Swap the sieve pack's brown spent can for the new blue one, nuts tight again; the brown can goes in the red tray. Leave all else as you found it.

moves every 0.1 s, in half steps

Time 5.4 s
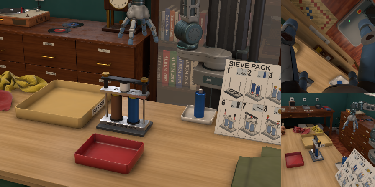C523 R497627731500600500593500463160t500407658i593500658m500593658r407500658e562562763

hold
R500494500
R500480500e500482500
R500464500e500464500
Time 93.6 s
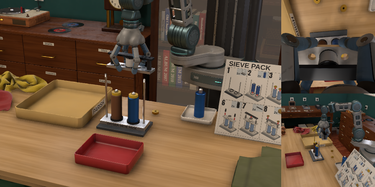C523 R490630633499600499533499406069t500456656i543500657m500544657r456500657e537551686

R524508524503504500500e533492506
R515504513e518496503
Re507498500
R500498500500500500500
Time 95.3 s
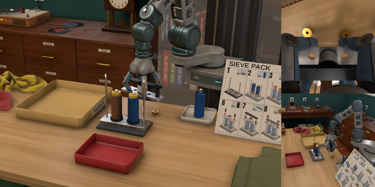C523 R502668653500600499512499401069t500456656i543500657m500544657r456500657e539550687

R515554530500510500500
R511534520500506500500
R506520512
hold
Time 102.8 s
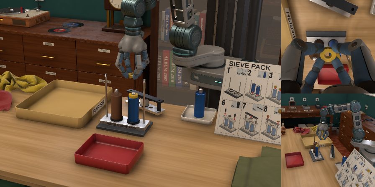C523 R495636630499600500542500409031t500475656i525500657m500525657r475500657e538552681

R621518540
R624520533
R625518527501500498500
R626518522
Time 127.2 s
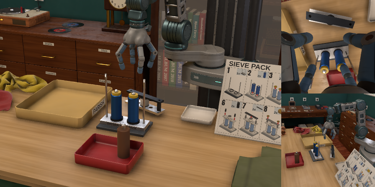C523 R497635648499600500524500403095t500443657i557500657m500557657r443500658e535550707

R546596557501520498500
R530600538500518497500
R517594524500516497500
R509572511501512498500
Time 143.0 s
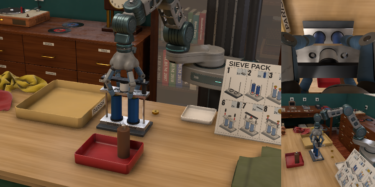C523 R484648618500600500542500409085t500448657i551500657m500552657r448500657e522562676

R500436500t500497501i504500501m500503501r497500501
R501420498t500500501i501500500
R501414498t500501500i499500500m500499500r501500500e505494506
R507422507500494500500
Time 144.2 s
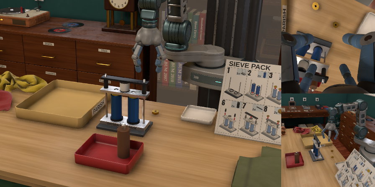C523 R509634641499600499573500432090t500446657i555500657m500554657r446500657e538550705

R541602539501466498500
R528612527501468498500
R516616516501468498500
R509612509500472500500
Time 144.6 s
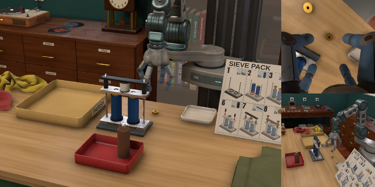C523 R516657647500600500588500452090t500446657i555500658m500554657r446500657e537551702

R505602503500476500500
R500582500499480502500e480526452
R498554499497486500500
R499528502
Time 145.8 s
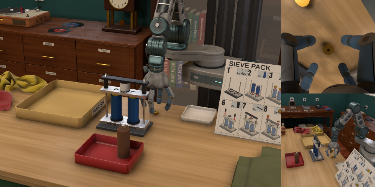C523 R516680648500600500594500467075t500454658i548500658m500548657r453500657e531557689

R500534500t500512500i488500500m500488500r512500500
R500528500t500503499i495500499m500496499r504500499
R500520500t500513496i480500494m500480494r520500494
Rt500504500i495500500m500496500r504500500
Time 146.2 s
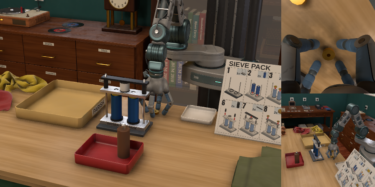C523 R516686648500600500594500467049t500465656i533500655m500534655r467500655e530560685

Rm500498501r502500501
Rt500505499i492500498m500493498r507500498
Rt500517493i475500489m500475489r525500489
Rt500504501i497500501m500497501r503500501
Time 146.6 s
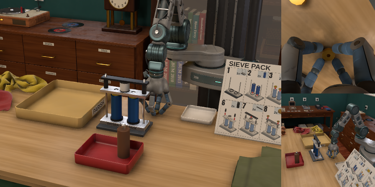C523 R516685648500600500594500467026t500476653i521500652m500521651r478500652e530560685

Rt500505503i496500504m500497504r504500504
Rt500495503i502500503m500505504r497500503
R500502500t500513494i479500490m500480491r520500491
Rt500526485i462500475m500462476r537500476
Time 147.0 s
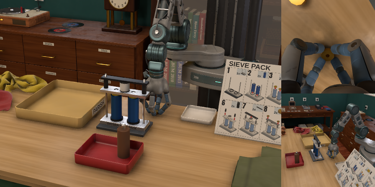C523 R516686648500600500594500467023t500478655i520500655m500520654r479500655e530560685

Rt500528484i460500471m500461472r540500472
Rt500525486i462500473m500464475r538500473
hold
R500496500
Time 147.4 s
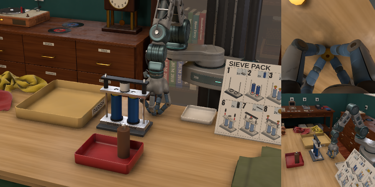C523 R516686648500600500594500467021t500479654i520500655m500519654r480500655e530560685

R500484500500498500500m500464474
R500466500500494500500
R500436500500486500500
R500408500500478500500
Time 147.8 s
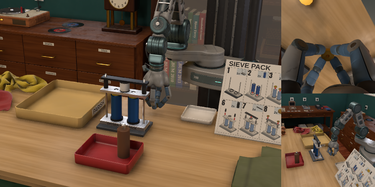C523 R516675648500600500597500474021t500479654i520500655m500519654r480500655e532557690

R498388499500474500500
R499378494500470500500
R494376484500466500500
R489378470503464500500
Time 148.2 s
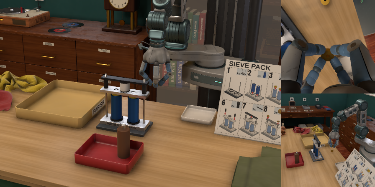C523 R515649646500600499600500497021t500479654i520500655m500519654r480500655e537550705

R482388449503462500500
R476400430501460498500
R469418412500460500500
R463438399502462501500
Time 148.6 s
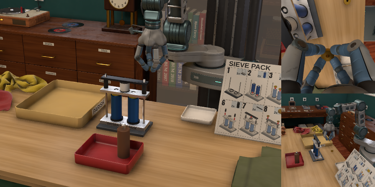C523 R510629630500600500597500526021t500479654i520500655m500519654r480500655e537551699

R464458394502466501500
R466474403500472500500
R474486428500480500500
R483494454499488502500
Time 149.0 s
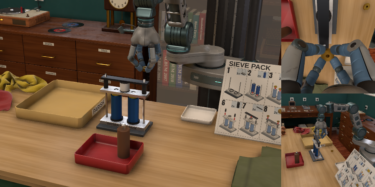C523 R503624612501600501590499543021t500479654i520500655m500519654r480500655e532557679

R493498478
Rt500523487
hold
hold
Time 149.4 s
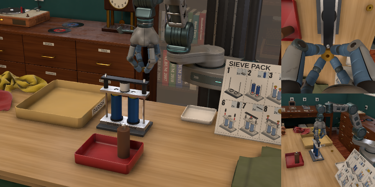C523 R503624611500600500590500544021t500479654i520500655m500519654r480500655e532558677

R500510500500498500500
R500520500e492508504
R500526500e492508504
R500528503
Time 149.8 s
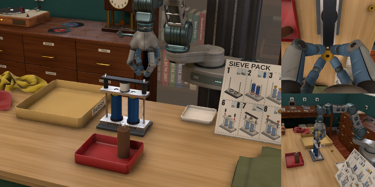C523 R503628611500600500589500545021t500479654i520500655m500519654r480500655e531559677

R502526501
R500520500
R500514500
R500510500
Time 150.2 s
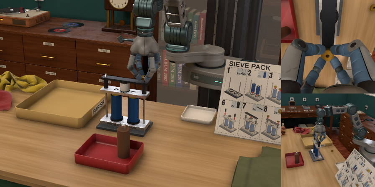C523 R503632611500600500589500545021t500479654i520500655m500519654r480500655e530559677

R500506500
hold
hold
R498500499500550500500
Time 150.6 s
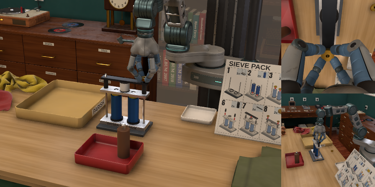C523 R503633611500600500591500541021t500479654i519500655m500519654r480500655e530559677

R498500499500598500500
R497500498500616500500i462501472m500464473r538501472
R497500498500618500500
R498500499500618500500
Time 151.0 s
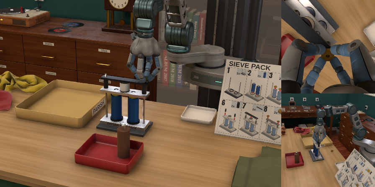C523 R503633610500600500591500458021t500479654i520500655m500519654r480500655e531558676

R498500499500618500500
R497500500500620500500
R497500500500620500500
R497500500500618500500
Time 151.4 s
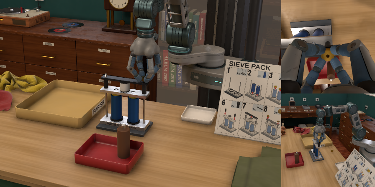C523 R503633610500600500524500403021t500479654i520500655m500519654r480500655e533557675

R497500500500616500500
R497500500500616500500e501500498
R499500502500618500500
R499500502498618499500
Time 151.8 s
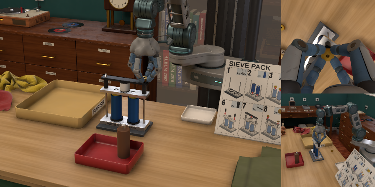C523 R503633610500600500441500419021t500479654i520500655m500519654r480500655e534556674

R499500502498616499500
R499500502500616500500
R500500500500618500500t500522488i462501472r538501473
R500500500500618500500i462501472r538501473
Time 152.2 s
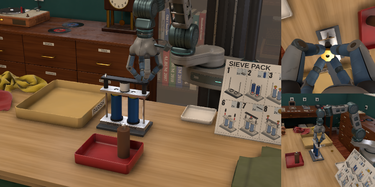C523 R503633610500600500401500483021t500479654i520500655m500519654r480500655e536555673

R500500500500616500500i462501472r538501473
R500500500500616500500i462501472r538501473
R500500500500616500500i462501472r538501473e507498497
R501500498500616500500i462501472r538501472
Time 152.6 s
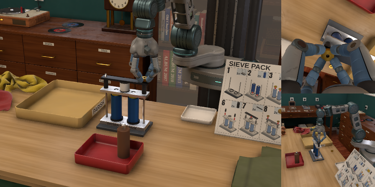C523 R503633611500600500431500573021t500479654i519500655m500519654r480500655e538554672

R501500498500616500500i462501472r538501472
R501500498500616500500i462501472r538501472
R501500498499608502500i462501472m500463473r538501472
R501500498499568502500i462501472r538501472
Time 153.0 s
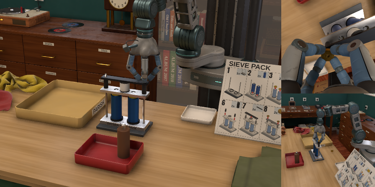C523 R503633611500600500505500600021t500479654i520500655m500519654r480500655e541554671

R500500497500526500500i462501472r538501472
Ri462501472r538501472
Ri462501472r538501472
Rt500517492i470501481m500471481r530501481
R500500497500496500500t500506498i489500495m500489495r511500495
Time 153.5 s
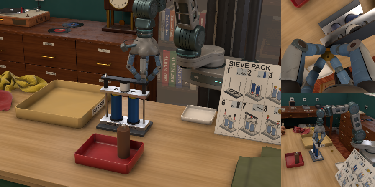C523 R503633611500600500511500599021t500479654i520500655m500519654r479500655e541554670

R500500497500494500500t500499500i501500500m500501500r499500500
R500498497500490500500t500497500i503500500m500503500r497500500
R500498497500478500500t500495500i505500500m500504500r495500500
R501498498500442500500t500491501i510500501m500509501r492500501
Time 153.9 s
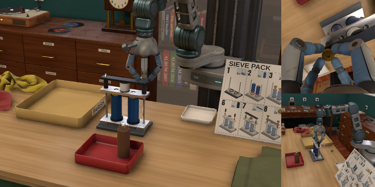C523 R503633610500600500497500600030t500475655i524500655m500524655r475500655e541554670

R500496500500406500500t500493502i510500502m500511502r491500502
R499496502500390500500t500495502
R500498500500388500500t500497501m500505501e484504513
R500500500500388500500t500498501
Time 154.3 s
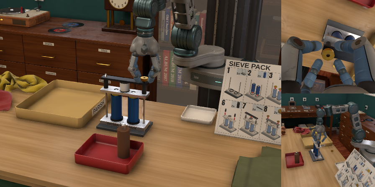C523 R503632610500600500425500566047t500468657i532500657m500533657r468500657e538554672

R499500502500388500500
R500498500500386500500i501500500
R500498500500386500500
R500500500500388500500
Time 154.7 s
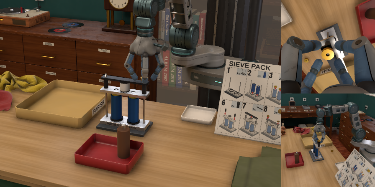C523 R503632610500600500401500487048t500467658i533500657m500533657r467500657e536555673

R500500500500388500500
R500500500500386500500
R500500500500386500500
R500500500500388500500
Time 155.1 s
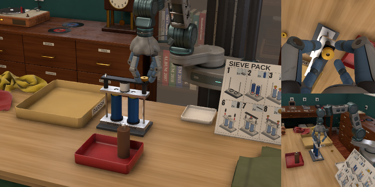C523 R503632610500600500445499417048t500467658i533500657m500533657r467500657e535555674

R500498500500388500500
R500498500500386500500e487508505
R500500500502386501500
R500500500500388500500
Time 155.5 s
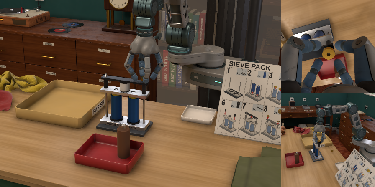C523 R503632610500600500526500404048t500467658i533500657m500533657r467500657e533557676

R503500500500388500500
R500498500500388500500
R499498502500386500500
R500500500500386500500
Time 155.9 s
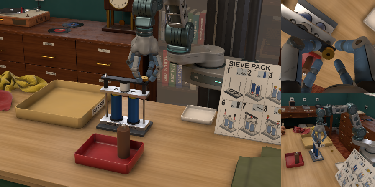C523 R503632610500600500590500456048t500467658i533500657m500533657r467500657e531558676

R500500500499388502500
R500500500499388502500
R500502500500386500500
R500502500500386500500
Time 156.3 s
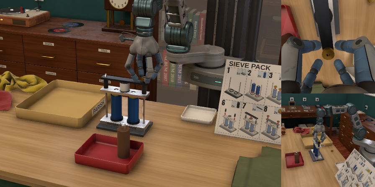C523 R503632610500600500592500539048t500467658i533500657m500533657r467500657e531558676

R500502500500396500500
R500502500500436500500
R500502500499476502500
R500500500
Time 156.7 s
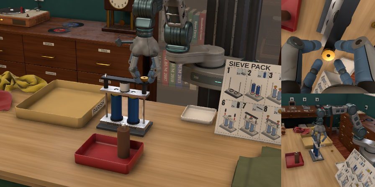C523 R503632610500600500569500572048t500467658i533500657m500533657r467500657e530559677

hold
Rt500506500i495500500m500495500r505500500
R500500500501504498500t500512500i488500500m500489500r511500500
Rt500512500r511500500
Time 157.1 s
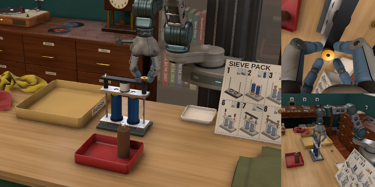C523 R503632610500600500571500571034t500474658i527500657m500527657r473500657e530559677

R500500500500504500500t500506500i495500500m500494500r505500500
R500500500500506500500t500503500i496500500m500496500r504500500
R502500501500506500500t500503498i496500498m500496498r504500498
R500500500500514500500t500508496i489500495m500490495r511500495
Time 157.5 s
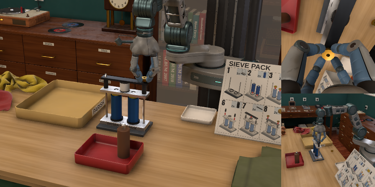C523 R503632610500600500574500568025t500479657i522500657m500522657r478500657e530559677

R500500500500552500500t500509496i488500494m500489495r512500494e499502502
R500500500500592500500t500510495i486500493m500487494r514500493
R500498500500610500500t500513494i481500491m500482491r519500491
R500498500500614500500t500515492i478500488m500479489r522500488
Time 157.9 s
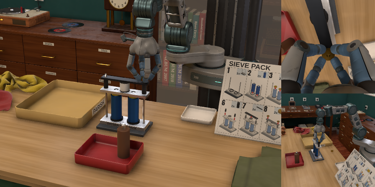C523 R503632610500600500600500507022t500480657i521500656m500521656r479500656e531559677

R500498500500614500500t500517491i475500486m500476486r525500486
R500498500500614500500t500518490i473500484m500473484r527500484
R501498498500616500500
R501498498500616500500e501500498
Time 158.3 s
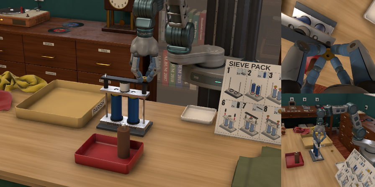C523 R503632611500600500570500428021t500480656i520500656m500521656r480500656e532557676

R501498498500614500500t500518490i473500483
R500498500500614500500
R500498500500614500500
R498498499500614500500i472500483r528500483
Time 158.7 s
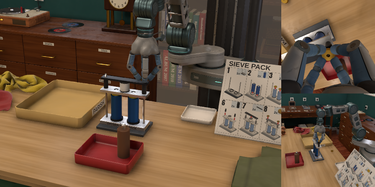C523 R503632611500600500492500400021t500480656i520500656m500521656r480500656e533557676

R498498499500614500500
R498498499498616499500
R498498499498616499500
R498498499500614500500
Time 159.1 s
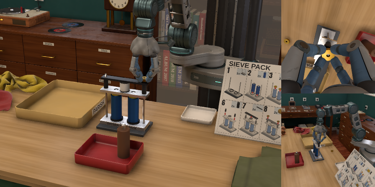C523 R503633610500600500419500442021t500480656i520500656m500521656r480500656e535555674

R498498499500614500500
R498498499500614500500e504498498
R498498499500614500500
R498498499500616500500
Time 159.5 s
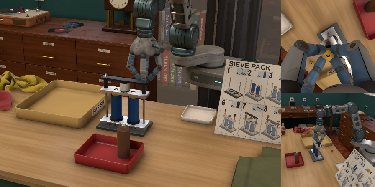C523 R503633610500600500403500523021t500480656i520500656m500521656r480500656e536555673

R500498500500616500500
R499498502499614502500
R499498502499614502500
R500498500500616500500
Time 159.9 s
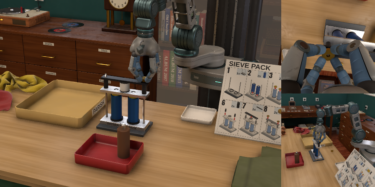C523 R503633610500600500455500589021t500480656i520500656m500521656r480500656e539554672

R500498500500614500500
R500498500500606500500e507498497
R500498500500566500500
R499498502500524500500
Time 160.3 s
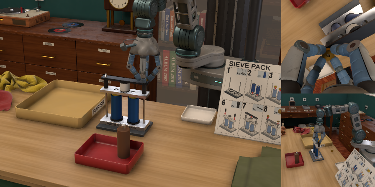C523 R503633610500600500514500599021t500480656i520500656m500521656r480500656e540554670

Rt500516492i475500486m500476486r525500485
Rt500512494i481500490m500481490r520500489
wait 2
R500498500500498500500t500507497i490500495m500490495r510500495
R500498500500496500500t500501500i499500500m500499500r501500500
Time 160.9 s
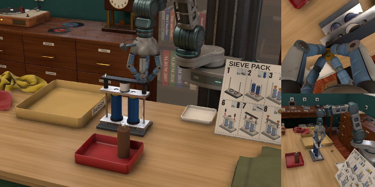C523 R503633610500600500514500599022t500480656i520500656m500521656r479500656e540554670

R500498500500492500500t500498500i502500500m500502500r498500500
R500496500500480500500t500496500i504500500m500504500r496500500
R500496500500444500500t500492500i507500500m500507500r493500500
R500496500500408500500t500492500i508500500m500508500r492500500
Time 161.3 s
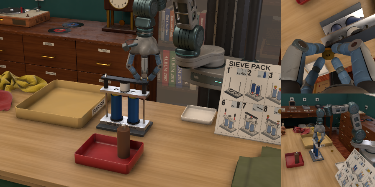C523 R503632610500600500493500600031t500475657i525500657m500525656r475500657e540554671

R500498500500390500500i506500501m500505501r495500501
R500500500500386500500
R500500500500386500500t500499501
R500500500500386500500
